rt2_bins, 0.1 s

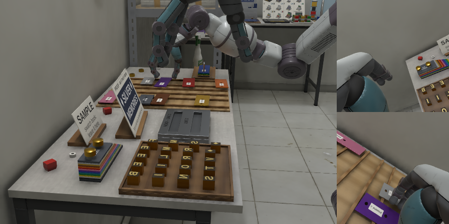R 777 -346 50, 2 0 -100, 100 0 2, 51, tips 21 23 153, 30 94 154, 6 94 155. L 580 469 291, 0 0 -100, -98 -20 0, 119, tips 22 14 152, 30 -130 154, 6 -130 154. Base. Camera 545 1114 415, 14 -93 -34, -99 -15 0

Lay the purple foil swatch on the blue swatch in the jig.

0 131 128 129 130 128 124 147 128 128 128 128 128 128 128 128 128 128 128 128 128 128 128 0 128 128 128 128 128 128 128 128 128 128 128 128
